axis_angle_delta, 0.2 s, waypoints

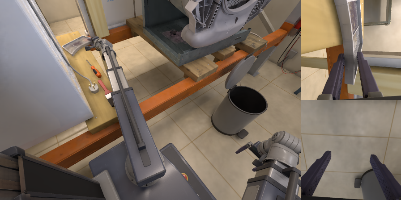R 468 -61 404, 0 0 -100, 5 100 0, 80. L 159 1040 571, -16 94 -29, -6 29 96, 25. Camera 1 62 1094, 34 50 -80, 83 -56 0

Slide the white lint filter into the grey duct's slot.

right position: 0.0 0.0 0.0; rotation: 0.67 0.74 -0.05 0.1
left position: 0.0 0.0 -0.1; rotation: -0.86 0.49 -0.16 0.1; gripper: 1.9
